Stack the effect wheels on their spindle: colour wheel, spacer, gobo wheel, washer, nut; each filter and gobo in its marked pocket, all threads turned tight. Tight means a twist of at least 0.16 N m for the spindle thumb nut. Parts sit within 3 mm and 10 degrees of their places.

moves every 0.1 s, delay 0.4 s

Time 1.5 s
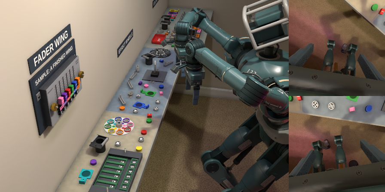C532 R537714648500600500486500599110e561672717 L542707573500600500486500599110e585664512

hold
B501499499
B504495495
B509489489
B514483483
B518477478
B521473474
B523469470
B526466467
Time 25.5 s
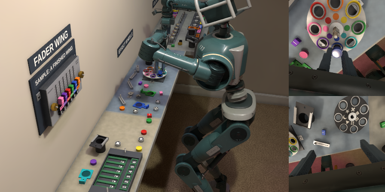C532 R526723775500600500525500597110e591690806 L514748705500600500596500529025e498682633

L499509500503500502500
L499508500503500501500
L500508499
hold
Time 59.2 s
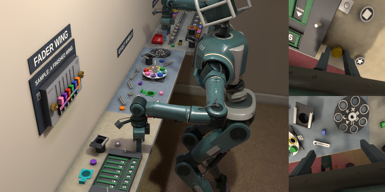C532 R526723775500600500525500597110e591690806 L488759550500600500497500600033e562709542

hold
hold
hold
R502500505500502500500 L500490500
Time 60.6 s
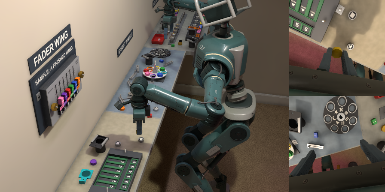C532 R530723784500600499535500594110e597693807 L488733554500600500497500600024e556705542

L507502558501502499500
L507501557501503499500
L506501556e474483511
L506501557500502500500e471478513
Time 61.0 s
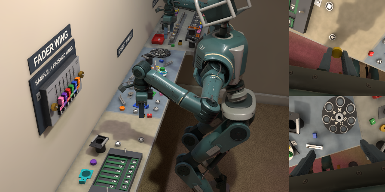C532 R530723785500600500535500594110e597693807 L491730577500600499501501600024e551702544

L507500557500502500500
L507501557501503500500
L506501557
L506501557501502500500e464476530
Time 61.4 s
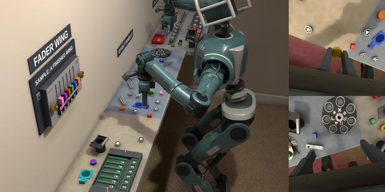C532 R530723784500600500535500594110e597693807 L493730597500600500504500600025e543698546

L507501558500503500500e463475536
L506500557e465477540
L506500557501502500500e467481544
L506500557501502500500e470481547
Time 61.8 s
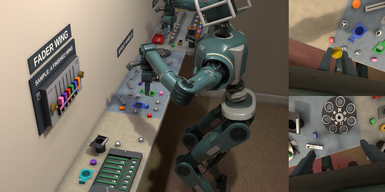C532 R530723784501600500535500594110e597693807 L496730621500600499507501600025e529689555

L506500558501503500500
L505501557501503500500
L505501557
L506500557501502500500e484491555
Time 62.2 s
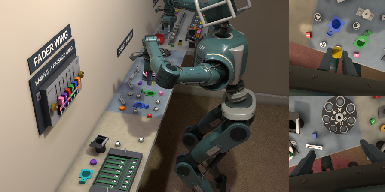C532 R530723784501600500535500594110e597693807 L500730648500600499511501599025e511677577

L506500557500503500500e489490556
L506500556
L506500556501502500500
L506500556501502500500
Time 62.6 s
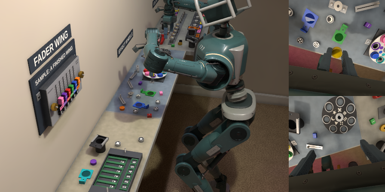C532 R530723784501600500535500594110e597693807 L502730671500600500514500599025e502673600

L505500557501503501500
L505500557501503501500e509500556
L505501556
L505505554500502500500
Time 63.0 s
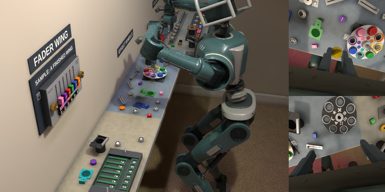C532 R530723785501600500535500594110e597693807 L505730692500600499517501599025e501671618

L505513548500503500500
L502529531
L499541512
L498538500
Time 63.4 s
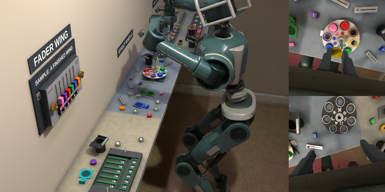C532 R530723785501600500535500594110e597693807 L508730716500600500520500598025e504672641

L499526499
L499513500
hold
hold
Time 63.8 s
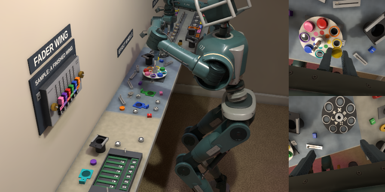C532 R530723785500600500535500594110e597693807 L509743729500600499523501597025e506681655

L500500499
hold
hold
L501505500
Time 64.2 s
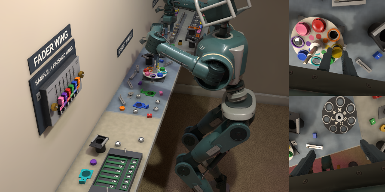C532 R530723785500600500535500594110e597693807 L509748729500600500523500597025e506683655

L502510500
L502512500499500501500
L500510500498500501500
L501509500497500501500
L501509499
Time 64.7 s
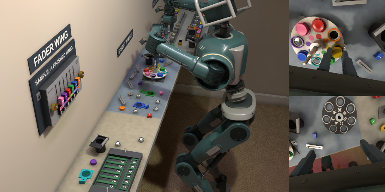C532 R530723785500600500535500594110e597693807 L510750729500600500523500597025e506684655

L501508499498500500500
hold
hold
L501503499
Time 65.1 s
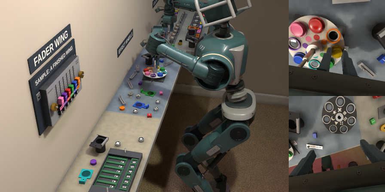C532 R530723784500600500535500594110e597693807 L510753729499600497523503597025e506685657

L501500499499500500510
L501500499499500500508
hold
hold
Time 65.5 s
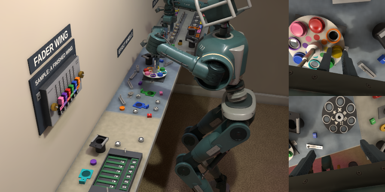C532 R530723784500600500535500594110e597693807 L510753729499600496523504597025e506685657

L500498500
L500490500
L500480500
L500466500e505481497
L499457499e506477496
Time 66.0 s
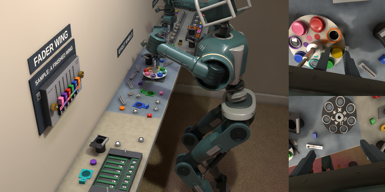C532 R530723785500600500535500594110e597693807 L510753729499600496523505597033e507685657

L496455490500498500500e502477487
L493464478500496500500e497479478
L489479463500495501500
L485492453500493502500
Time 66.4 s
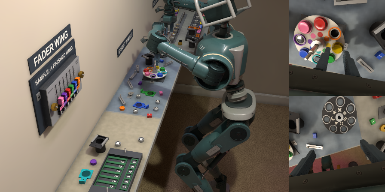C532 R530723785500600500535500594110e597693807 L510745729499600496523505597033e508681657

L483500448499492502500
L483501447499492502500
L483501447499492502500
L483500447499492502500
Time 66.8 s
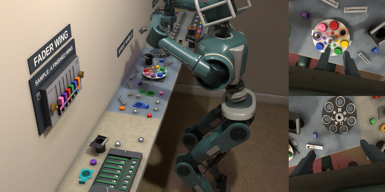C532 R530723785500600500535500594110e597693807 L507730720498600496518504598033e507672648

L483500447499492502500e501497450
L483500447499492502500e504498450
L483499447500492502500e507501450
L483500447500492502500e509503451
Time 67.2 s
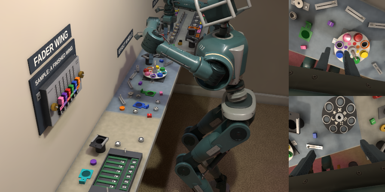C532 R530723785500600499535500594110e597693807 L499730696495600495505505600033e501670621

L483500447499492502500
L483500447499492502500
L483500447499492502500
L483500448499492502500
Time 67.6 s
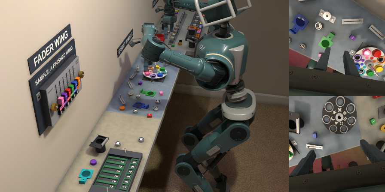C532 R530723785500600499535500594110e597693807 L492730674492600494494505600033e504670600

L483499448499492502500e520509462
L483499448500492502500e522510464
L483500448500492502500e522512467
L483500448499492502500e522514469
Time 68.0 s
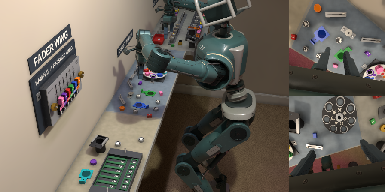C532 R530723785500600500535500594110e597693807 L485730654491599493483505598033e508673585

L483500448499492502500e522514472
L483500447499492502500
L483500448499492502500
L483499448499492502500
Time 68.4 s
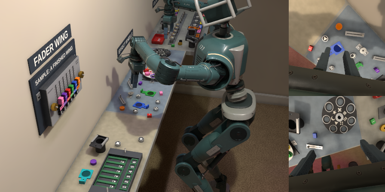C532 R530723785500600500535500594110e597693807 L478730632489599491472505596033e517678569

L482499448500492503500
L482500447500492503500
L483500447499492502500
L483500447499492502500e512506492
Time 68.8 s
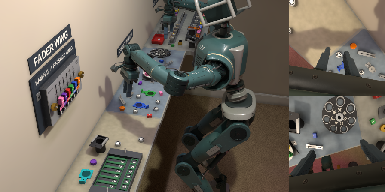C532 R530723785500600500535500594110e597693807 L471730610487599489461505592033e525684559

L483499447499492503500e509505494
L482499447499492503500e506504496
L483500447499492502500e503502498
L482500448499492503500
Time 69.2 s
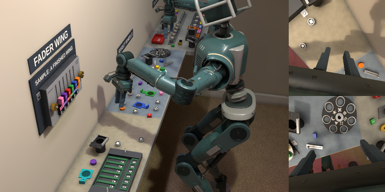C532 R530723784500600500535500594110e597693807 L463730586486598487449504586033e533690552

L482499448500492503500
L482500448500492503500
L483501450499491503500
L485506454499490503500
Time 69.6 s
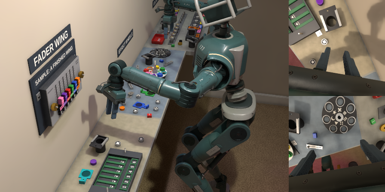C532 R530723784500600500535500594110e597693807 L456730566484598485441503580033e535691551

L487518463
L489530473
L494530486
L497523495
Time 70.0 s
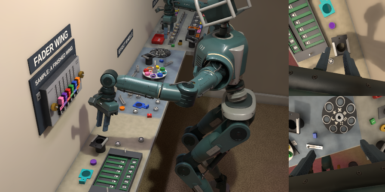C532 R530723785500600500535500594110e597693807 L449730544483597483431501573033e533691552

L499512500
hold
L500500500500499500500
hold
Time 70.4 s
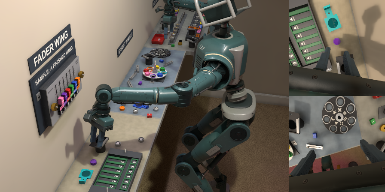C532 R530723784501600500535500594110e597693807 L445741532482597481428500569033e529694554

hold
L498506499
L496514498
L494524496
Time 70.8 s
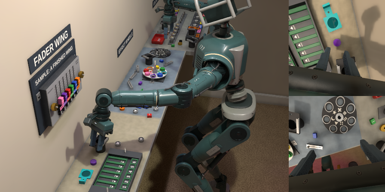C532 R530723785500600500535500594110e597693807 L445743532482597481427500568033e529694554

L493529495e492503506
L495527494e493503505
L496520496
L498515497
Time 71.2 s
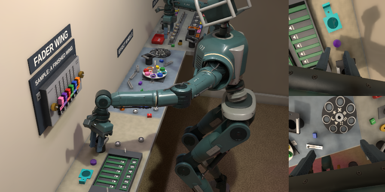C532 R530723785500600500535500594110e597693807 L444747531482597481427500568033e527695555

L498511498
L498505499
L499502500
hold
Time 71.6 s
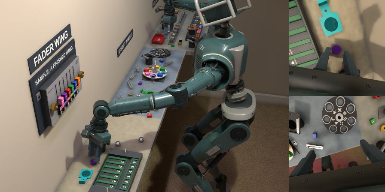C532 R530723785500600500535500594110e597693807 L443756529483597481427500568033e525696557

L500500500500500500482
hold
hold
hold
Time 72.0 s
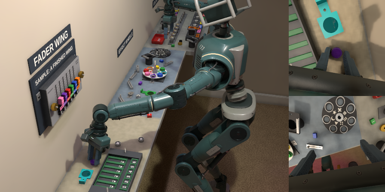C532 R530723785500600500535500594110e597693807 L442759529482597481427500568033e524697557

hold
hold
L502491502
L504480504
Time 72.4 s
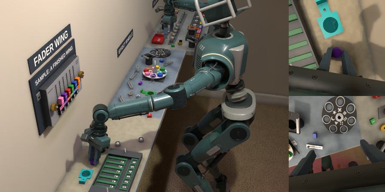C532 R530723785500600500535500594110e597693807 L442759529482597481427500568025e524697557

L507465507
L510456511
L513455521500501500500
L516462531500503500500
L517477542500506500500
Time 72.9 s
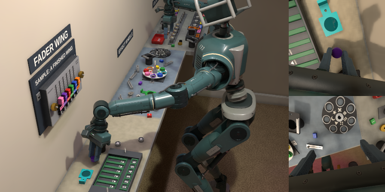C532 R530723785500600500535500594110e597693807 L443754530482597481427500568025e525696556

L518491549500510499500
L518499553500511499500
L519501555500511499500
L519501555500510499500
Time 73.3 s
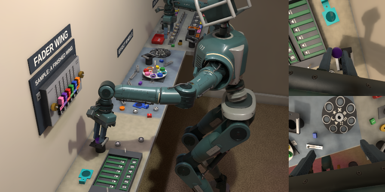C532 R530723785500600500535500594110e597693807 L449736543481596482430499571025e534693551

L518501555501510499500
L518502555501510499500e499496501
L519502556501510500500e496493503
L519501555501510500500
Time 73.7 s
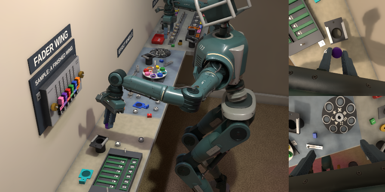C532 R530723785501600500535500594110e597693807 L456735562479596484440500580025e538695549

L519501555500510499500
L519501555500510499500
L518501555500510499500
L518501555501509499500e480485515
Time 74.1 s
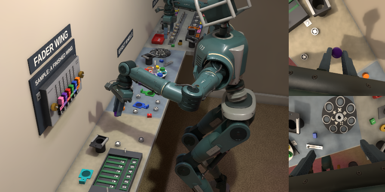C532 R530723785501600500535500594110e597693807 L463735584476596487452500588025e538694549

L518501555501509500500e479482518
L519500555500510500500
L519500554500510500500
L518500554501510500500
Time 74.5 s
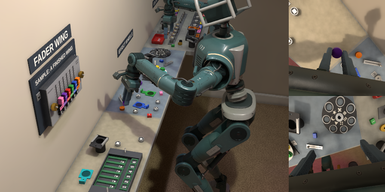C532 R530723785500600500535500594110e597693807 L471735607475596490465501594025e532690553

L518501554501510499500e474483533
L518500554500510499500e474481539
L518500554500509500500e476482541
L518500554501509500500e478485544
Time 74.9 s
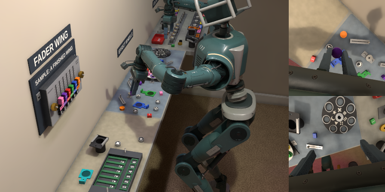C532 R530723785501600500535500594110e597693807 L480736633474596494480500598025e519681565

L518500554500510500500
L518500554500510500500
L518501554500510500500
L518500554501510500500e489492551
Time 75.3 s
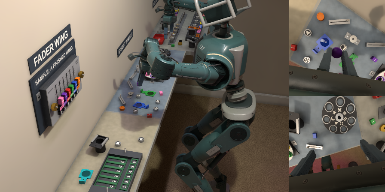C532 R530723785501600500535500594110e597693807 L487736653474596497492500600025e511675578

L518500553501510500500e493493551
L517500552501511500500e495497549
L516504549500511500500e497501546
L514515542500508500500e497506542
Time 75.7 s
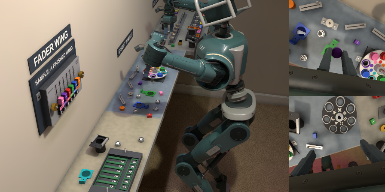C532 R530723785500600500535500594110e597693807 L495736676474597501506501600025e504671599

L511526533e497511536
L506528519501501500500
L502523507
L500513500
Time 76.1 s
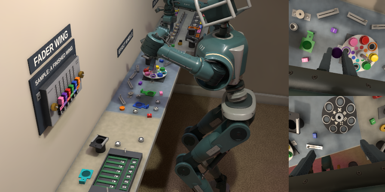C532 R530723785501600500535500594110e597693807 L502737697475597505521501598025e502669619

hold
hold
hold
hold
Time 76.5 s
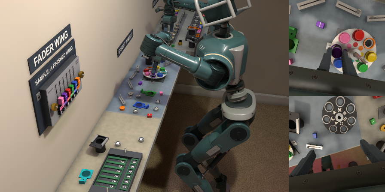C532 R530723785501600500535500594110e597693807 L504747704475597506523500597025e500674630

L499505500
L499510500
L499511500501501500500
L499510500502501500500
L499509500503500499500
L500509500503499499500
